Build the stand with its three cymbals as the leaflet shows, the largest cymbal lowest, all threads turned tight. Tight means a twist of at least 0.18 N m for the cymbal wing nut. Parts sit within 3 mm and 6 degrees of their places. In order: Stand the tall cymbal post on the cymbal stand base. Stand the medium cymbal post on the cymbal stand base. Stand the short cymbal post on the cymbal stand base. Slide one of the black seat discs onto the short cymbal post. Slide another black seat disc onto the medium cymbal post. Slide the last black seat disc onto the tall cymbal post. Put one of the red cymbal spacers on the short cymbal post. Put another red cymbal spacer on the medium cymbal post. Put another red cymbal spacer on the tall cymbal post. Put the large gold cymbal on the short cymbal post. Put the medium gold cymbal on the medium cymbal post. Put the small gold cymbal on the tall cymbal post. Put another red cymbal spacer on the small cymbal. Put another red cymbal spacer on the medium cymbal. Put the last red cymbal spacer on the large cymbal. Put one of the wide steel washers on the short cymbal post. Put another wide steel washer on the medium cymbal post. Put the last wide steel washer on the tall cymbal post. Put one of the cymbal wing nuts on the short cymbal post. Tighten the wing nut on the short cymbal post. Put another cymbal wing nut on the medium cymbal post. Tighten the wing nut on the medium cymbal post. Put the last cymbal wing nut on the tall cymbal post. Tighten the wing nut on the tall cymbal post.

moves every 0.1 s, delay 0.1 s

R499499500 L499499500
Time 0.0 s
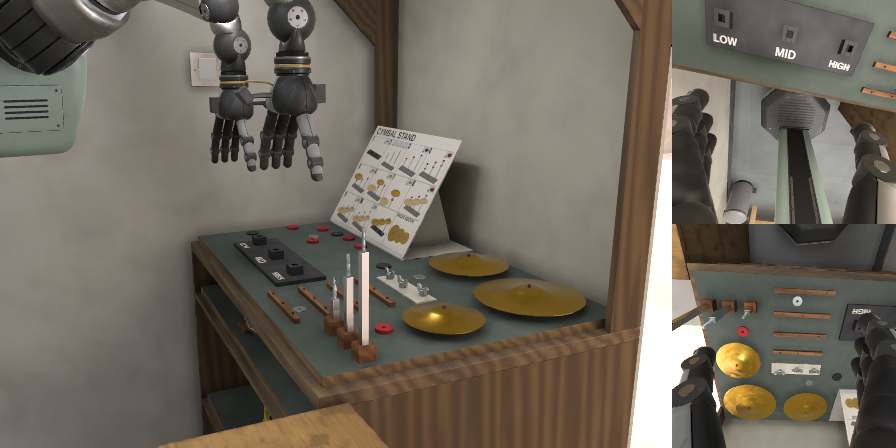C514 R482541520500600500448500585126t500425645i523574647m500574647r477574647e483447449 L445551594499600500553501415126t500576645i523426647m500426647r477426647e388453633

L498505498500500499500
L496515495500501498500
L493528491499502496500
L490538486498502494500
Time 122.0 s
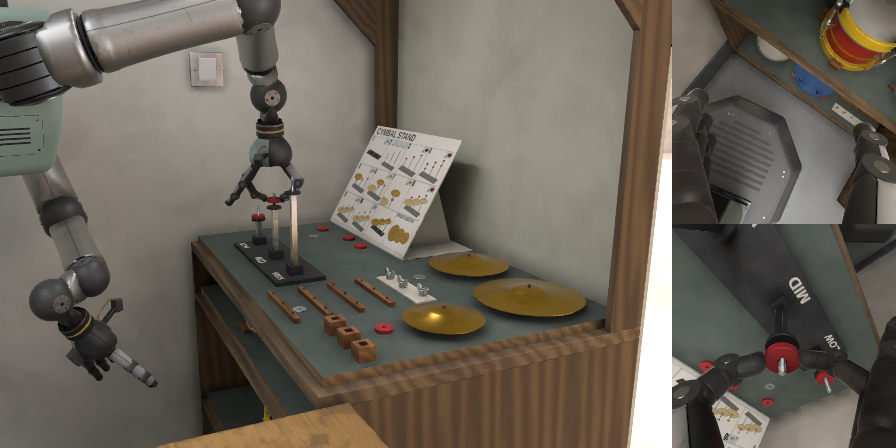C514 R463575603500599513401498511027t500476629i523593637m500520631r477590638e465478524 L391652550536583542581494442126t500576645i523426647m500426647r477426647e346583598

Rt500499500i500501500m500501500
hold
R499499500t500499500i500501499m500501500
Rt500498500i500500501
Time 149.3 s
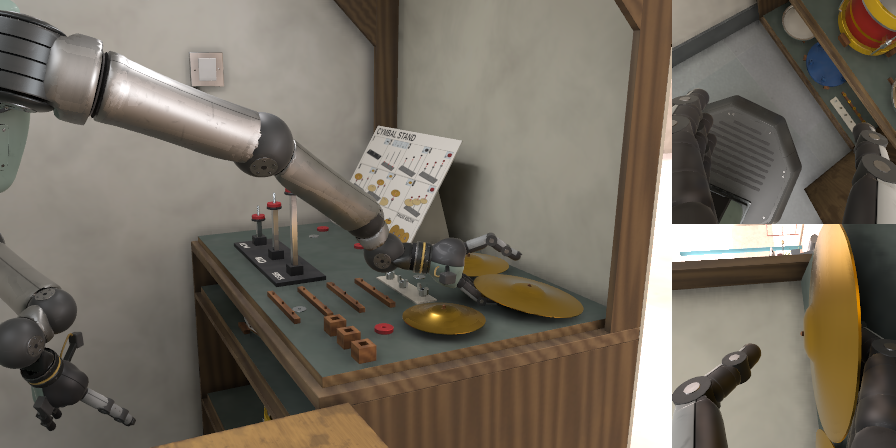C514 R578594540599512489488599502050t500471644i523539647m500539647r477539647e470531500 L389652508520583552596494474126t500576645i523426647m500426647r477426647e330583539

Rt500506498i500493499m500494499r500493499
Rt500507499i500493499m500494499r500493499
Rt500507499i500493499m500494499r500493499
Rt500507499i500492500m500494500r500493500
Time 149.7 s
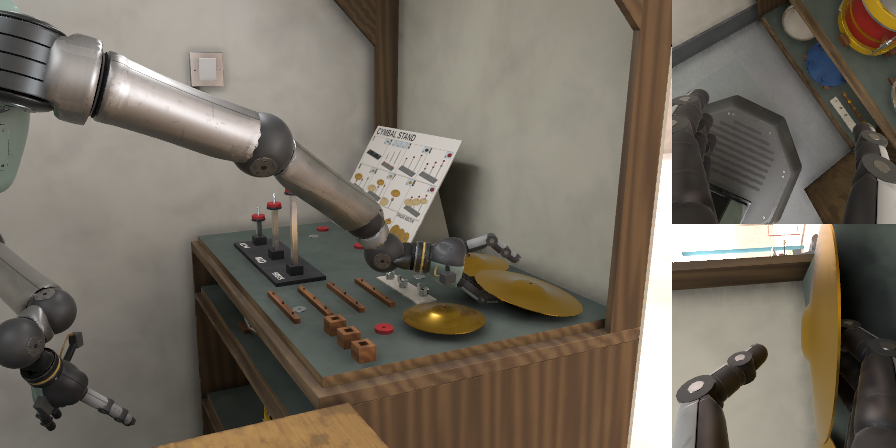C514 R578594540599512489488599502038t500478643i523534646m500533646r477533646e470531500 L389652508520583552596494474126t500576645i523426647m500426647r477426647e330583539

Rt500507498i500492499m500493499r500493499
Rt500507498i500492499m500493499r500493499
Rt500507498i500492499m500493499r500493499
Rt500507499i500492499m500493499r500493499
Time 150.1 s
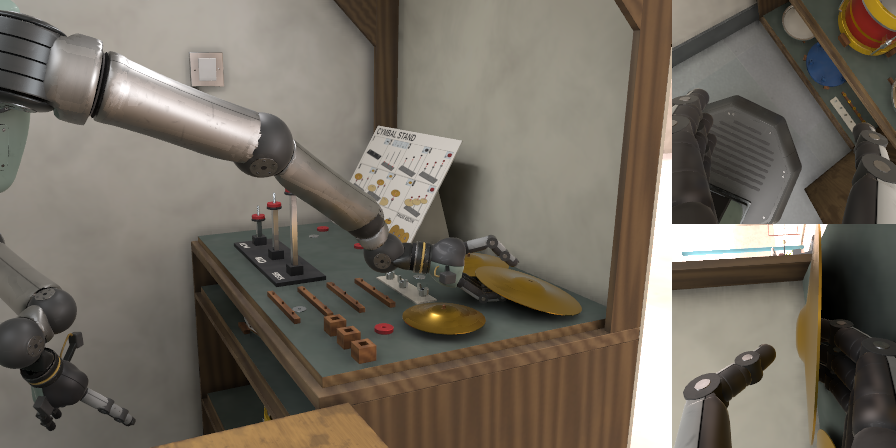C514 R578594540599512489488599502024t500485641i523527646m500527645r477526646e470531500 L389652508520583552596494474126t500576645i523426647m500426647r477426647e330583539

Rt500507499i500492499m500493499r500493499
Rt500507499i500492499m500493499r500493499
Rt500507498i500492498m500493499r500492499
Rt500507498i500492498m500493499r500492499
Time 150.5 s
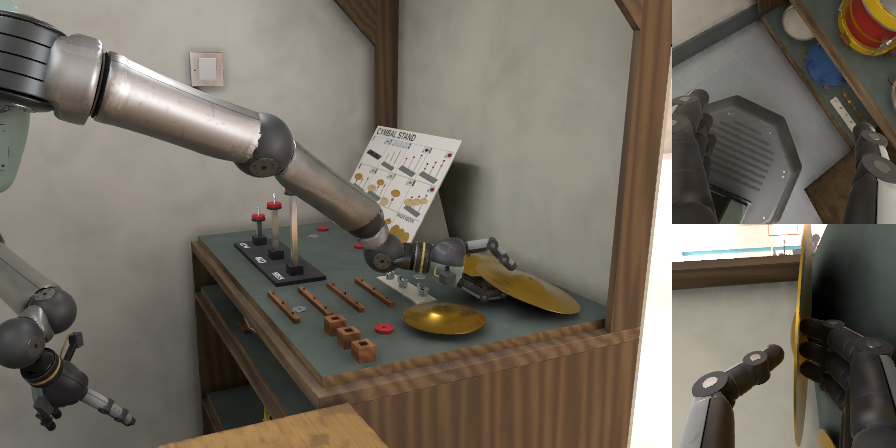C514 R578594540599512489488599502009t500493640i523521645m500520645r477520645e470531500 L389652508520583552596494474126t500576645i523426647m500426647r477426647e330583539

Rt500507498i500492499m500493499r500493499
Rt500506498i500492499m500493499r500493499
Rt500506498i500492498m500494499r500493498
Rt500507498i500492498m500493499r500492498
